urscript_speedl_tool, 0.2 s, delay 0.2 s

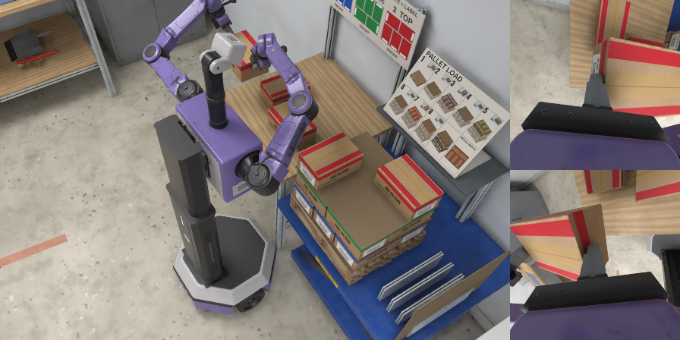R -14 1346 1561, -22 88 43, 41 48 -77, 0. L -127 1344 1761, 40 92 -4, 40 -21 -89, 0. Base. Camera 1705, -1 80 60, 100 2 0

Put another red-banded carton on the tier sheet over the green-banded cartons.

speedl(in_tool([0.021, 0.148, -0.099, -0.07, -0.03, -0.03]), a=5) # right
rq_move(255) # right
speedl(in_tool([0.023, 0.171, 0.035, 0.00, 0.00, 0.00]), a=5) # left
rq_move(254) # left
set_base([0.000, 0.000, 0.00])
